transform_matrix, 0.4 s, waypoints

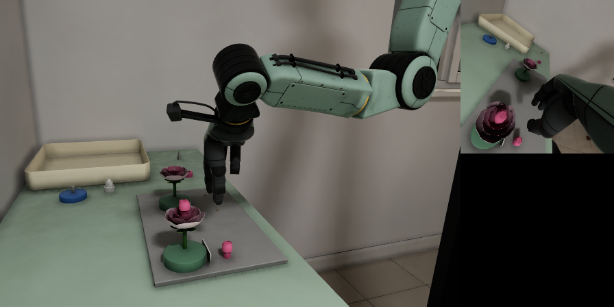R 531 78 138, 0 -1 -100, 12 -99 1, 32, tips 19 30 149, 31 81 150, 8 82 150, -14 49 80. Camera 510 713 387, -1 -96 -26, -100 0 2
matrix: 0.993 0.120 0.005 0.531 0.120 -0.993 -0.014 0.078 0.003 0.014 -1.000 0.138; gripper: 0.032; thumb: 0.019 0.030 0.149; index: 0.031 0.081 0.150; middle: 0.008 0.082 0.150; ring: -0.014 0.049 0.080

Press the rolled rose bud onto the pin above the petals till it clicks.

matrix: 0.994 0.107 -0.001 0.509 0.107 -0.994 0.000 0.116 -0.001 -0.001 -1.000 0.084
